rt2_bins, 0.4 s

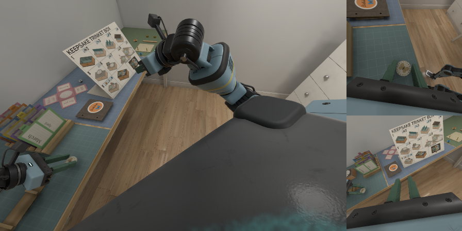R 555 -175 287, 75 34 -57, 42 -91 0, 20. L 514 208 48, 24 -61 -76, -93 -36 0, 39. Base. Head -34 53. Camera 160 -42 534, 50 -34 -80, -56 -83 0

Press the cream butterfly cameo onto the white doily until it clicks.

0 128 128 128 128 128 128 209 128 128 131 128 128 128 254 128 128 128 128 128
